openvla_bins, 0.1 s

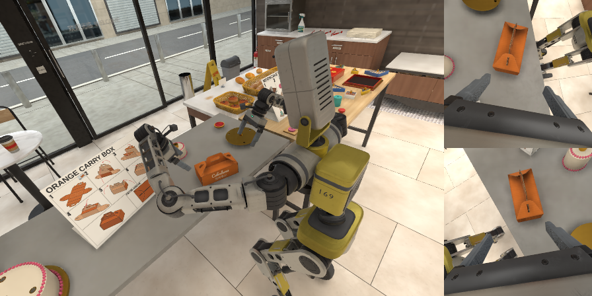R 114 -49 1031, -39 85 36, -42 -51 75, 110. L -166 52 943, 56 50 66, 42 51 -75, 110. Base. Camera 781, -10 -79 -60

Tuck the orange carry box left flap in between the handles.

done
